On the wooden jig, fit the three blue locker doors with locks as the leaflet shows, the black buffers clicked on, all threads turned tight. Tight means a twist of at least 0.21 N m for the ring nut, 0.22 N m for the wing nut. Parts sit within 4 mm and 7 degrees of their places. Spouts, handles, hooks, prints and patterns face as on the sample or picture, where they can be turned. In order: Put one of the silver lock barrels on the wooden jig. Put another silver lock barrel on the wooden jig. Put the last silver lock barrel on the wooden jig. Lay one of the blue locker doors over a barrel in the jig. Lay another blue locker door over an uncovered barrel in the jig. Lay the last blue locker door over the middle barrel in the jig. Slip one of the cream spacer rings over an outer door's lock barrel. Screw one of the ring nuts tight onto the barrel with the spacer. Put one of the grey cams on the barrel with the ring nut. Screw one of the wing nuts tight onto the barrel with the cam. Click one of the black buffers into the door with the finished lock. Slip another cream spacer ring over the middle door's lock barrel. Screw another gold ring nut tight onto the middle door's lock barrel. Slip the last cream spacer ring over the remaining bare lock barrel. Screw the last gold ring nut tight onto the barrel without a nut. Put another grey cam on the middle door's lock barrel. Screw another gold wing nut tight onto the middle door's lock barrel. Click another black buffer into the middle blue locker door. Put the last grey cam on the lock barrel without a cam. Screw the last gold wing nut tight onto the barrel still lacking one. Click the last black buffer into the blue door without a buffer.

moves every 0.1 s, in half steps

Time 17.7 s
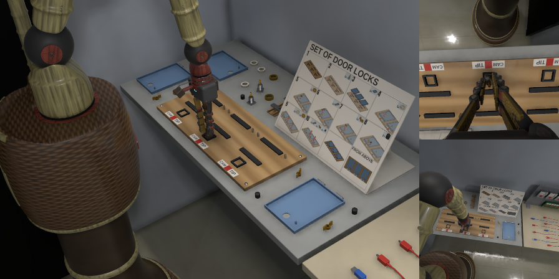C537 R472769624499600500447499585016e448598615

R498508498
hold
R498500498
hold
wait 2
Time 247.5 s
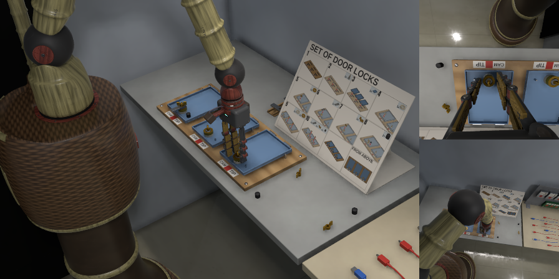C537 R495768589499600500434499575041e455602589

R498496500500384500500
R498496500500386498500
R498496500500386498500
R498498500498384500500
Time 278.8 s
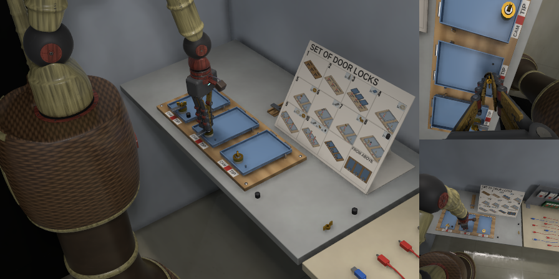C537 R472764625499600500427499431011e442595613

R500500498500616500500
R500500498500618498500
R500500496500618498500
R500500496502616500500
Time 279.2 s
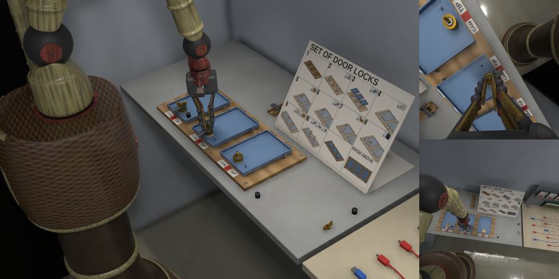C537 R472764625500600499400500508011e441595613

R500500496502616500500
R498500496500616500500
R498500498500618500500
R498500496502618500500
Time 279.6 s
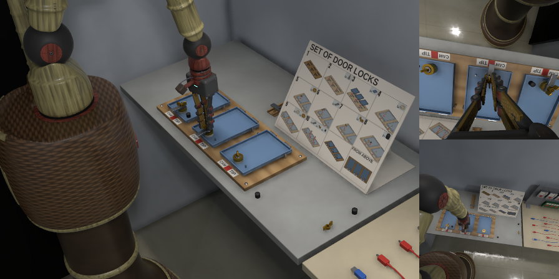C537 R473764624500600499439500580011e441595613

R498498496502616500500
R498498498500616500500
R498498498500616500500
R498498498502616500500
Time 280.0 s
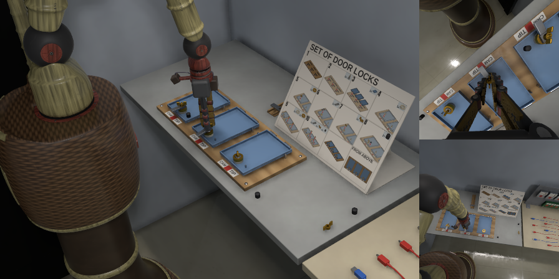C537 R472764624500600499518501598011e441595613

R498498498502616500500
R498498498500616500500
R498498498500616500500
R498498498502616500500
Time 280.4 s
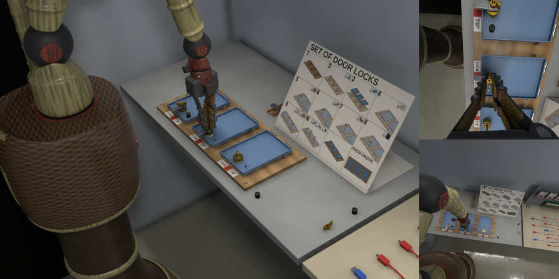C537 R472764624499600499580501561011e441595613

R498498498502616498500
R498498498500616498500
R498498498500616500500
R498498498502616500525
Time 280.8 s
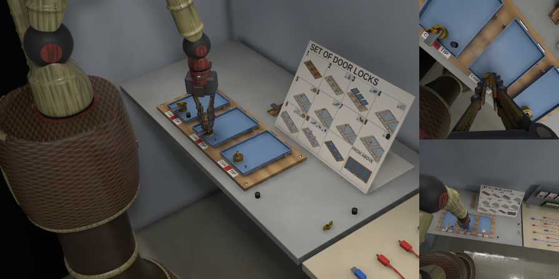C537 R472764624499600500596500471011e441595613

R498498498500616500500
R498498498500608500529
R498498498500570500500
hold
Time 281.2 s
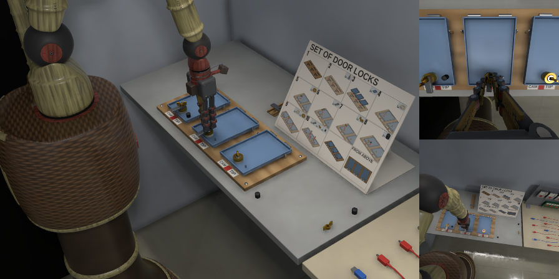C537 R472764624499600500554500416021e442596613

R500496498
hold
hold
hold
hold
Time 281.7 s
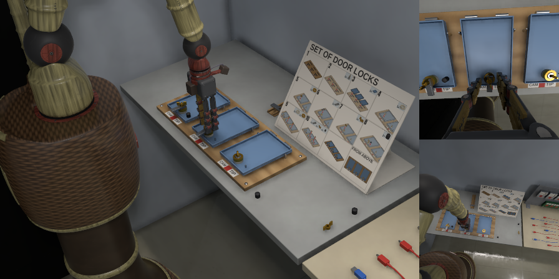C537 R472764624499600500552500415040e441595613

R500496498500454500500
R500494498500408500500
R500494498500386500500
R500496496500386500500
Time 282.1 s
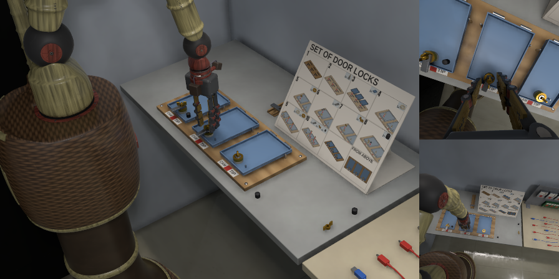C537 R472764625499600500588500453040e441595613

R498498496500384500500
R498498498500384500500
R498496498500384500500
R500496498500384500500
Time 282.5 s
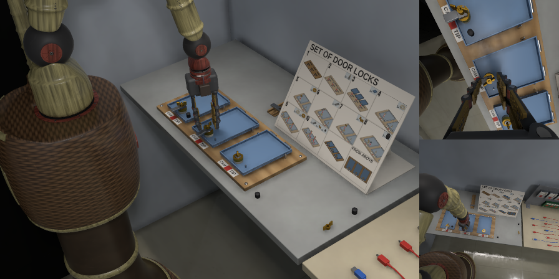C537 R472764625500600499594500534040e441595613

R500498496500384500500
R498498496500386500500
R498498498500386500500
R498496498500384500500
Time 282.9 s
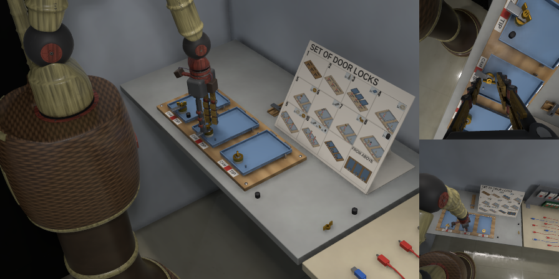C537 R472764624500600500538500592040e442595613

R500496498500384500500
R500496498500384500500
R500498498500384500500
R498498498500384500500
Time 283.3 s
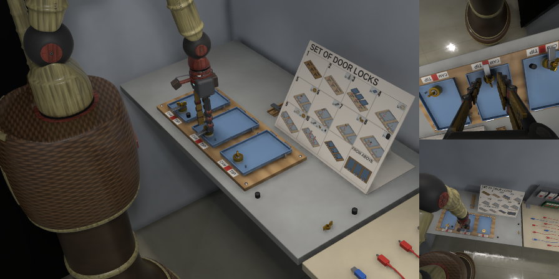C537 R472764625500600500457500590040e442595613

R498498498500384500500
R498496498500384500500
R500496496500384500500
R500496496500386500500
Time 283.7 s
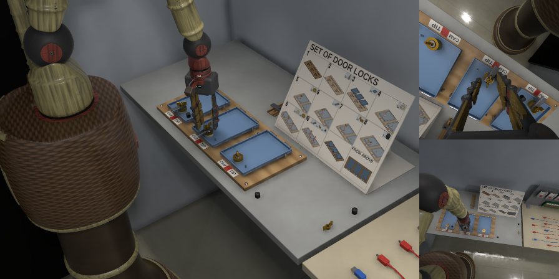C537 R472764624499600500404499528040e442595613

R498498498500386498500
R498498498500384498500
R498498498500384500500
R500496498500384500500
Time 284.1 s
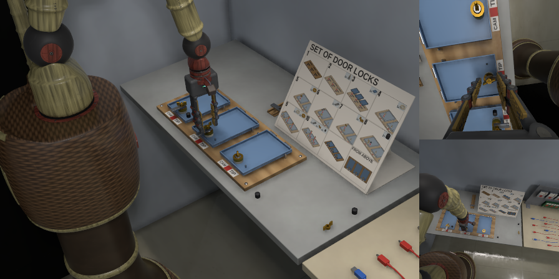C537 R472764624500600500415500448040e442595613

R500498498500384500500
R498498498500384500467
R498498498500384500500
R498496498500392500460
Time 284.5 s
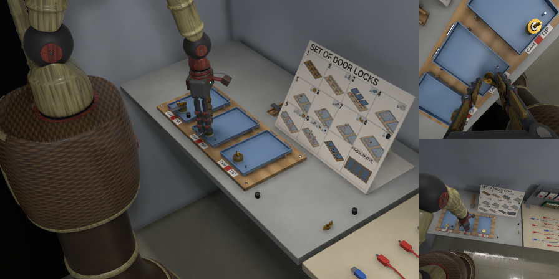C537 R472764625499600500482500402040e442595613

R498496496500432500500
R498496496500474500500
hold
R500498498
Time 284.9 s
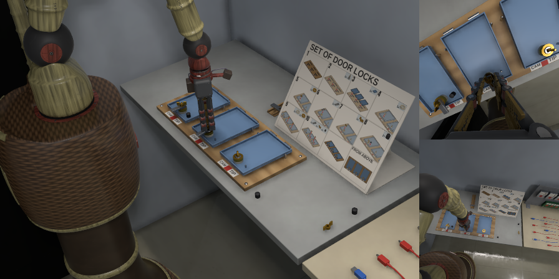C537 R472764624499600500513500401021e441595613

hold
hold
hold
hold
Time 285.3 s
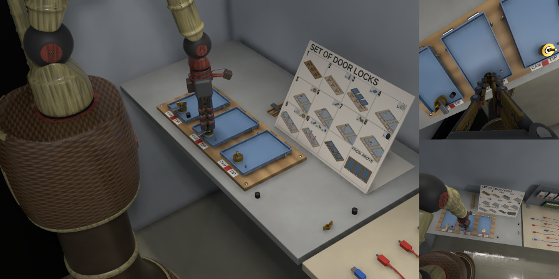C537 R472764625499600500513500401011e442595613

hold
R498496498500508498500
R500496498500546498500
R500496498500588500500
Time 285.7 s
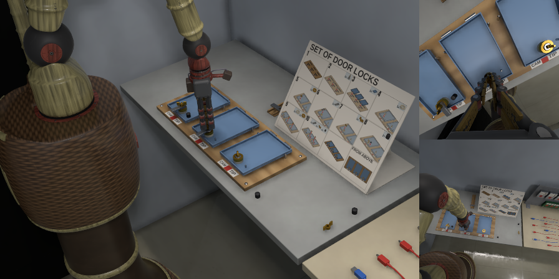C537 R472764625500600500500500400011e441595613

R500496498500612500500
R500496498500616500500
R500496498500616500500
R500496496500616500500
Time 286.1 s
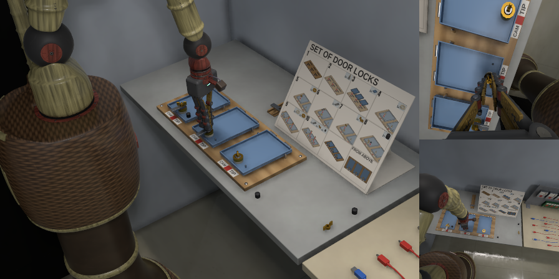C537 R472764625499600500427499432011e442595613

R500496496500616500500
R500496496500616500500
R498496496500616500500
R498496496500616498500
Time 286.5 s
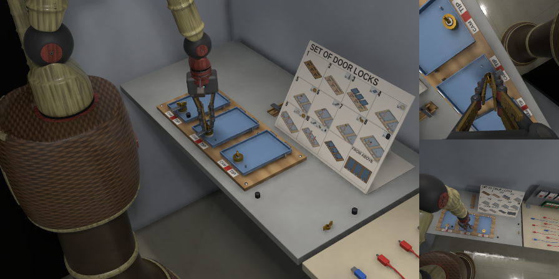C537 R473764625499600500400499508011e442595613

R498496496500616500500
R498496496502616500500
R498496496502616500500
R498496498500616500500
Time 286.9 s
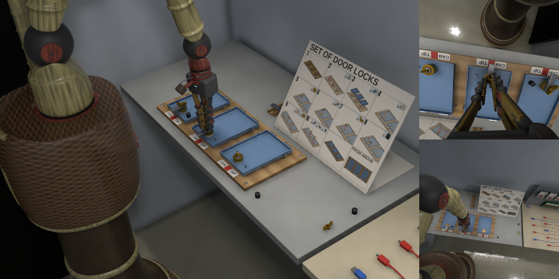C537 R473764624500600500440500580011e441595613

R498496498500616500500
R498496498500616500500
R498496498502616500500
R498498498502616500500
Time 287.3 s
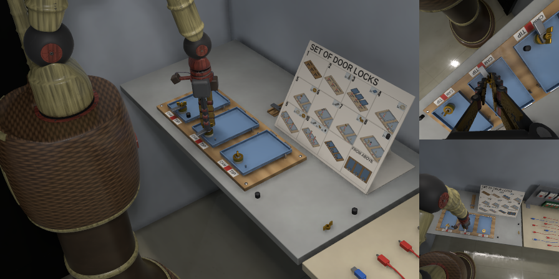C537 R472764624499600500519500598011e441595613

R498498498500616500500
R498496498500616500500
R498498498500616498500
R498498498502616498500
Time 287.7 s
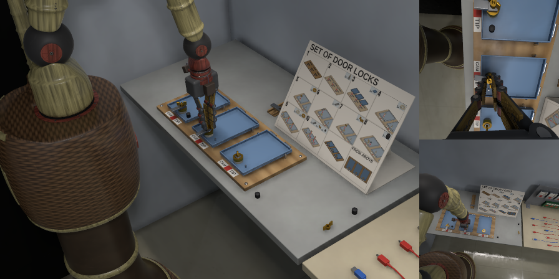C537 R472764624499600499586501552011e442595613

R498498498502616500500
R498498500500616500500
R500498500500616500500
R500498500500616498525
